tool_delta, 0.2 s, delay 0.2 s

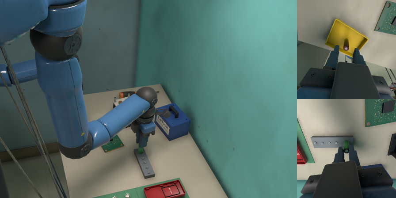R 59 1000 968, -1 100 0, -49 0 87, 17. L -232 977 1125, 0 100 0, 49 0 -87, 40. Base. Camera 1076, 5 63 78, 100 -9 0

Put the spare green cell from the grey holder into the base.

R497510436500500500483 L500500500500500500500 B500500500
